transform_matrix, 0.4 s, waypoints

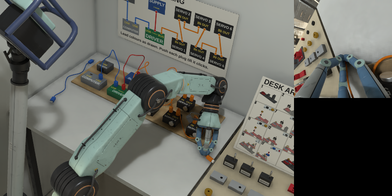R 428 -248 21, -59 -26 -76, 69 32 -65, 0, tips 0 -4 148, 5 5 149, -7 4 149. Base. Camera -607 -607 1152, 66 40 -64, 56 -83 5
matrix: -0.416 0.689 -0.593 0.428 0.909 0.322 -0.263 -0.248 0.010 -0.649 -0.761 0.021; gripper: 0.000; thumb: 0.000 -0.004 0.148; index: 0.005 0.005 0.149; middle: -0.007 0.004 0.149
base: 0.000 0.000 0.000

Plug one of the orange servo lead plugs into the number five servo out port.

matrix: -0.416 0.689 -0.594 0.420 0.909 0.323 -0.262 -0.238 0.011 -0.649 -0.761 0.019; gripper: 0.017; thumb: 0.000 0.013 0.138; index: -0.017 -0.010 0.134; middle: 0.015 -0.009 0.134
